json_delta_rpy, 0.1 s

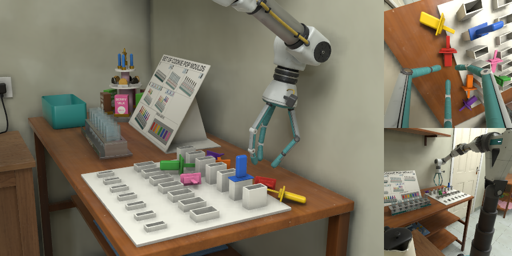R 256 -770 61, -5 21 -98, 32 93 19, 43, tips 0 -28 199, 24 14 200, -24 14 200. Base. Camera -843 -681 419, 97 8 -25, 8 -100 0

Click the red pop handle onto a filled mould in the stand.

{"arm": {"position": {"x": 0.1, "y": 0.3, "z": -0.2}}}
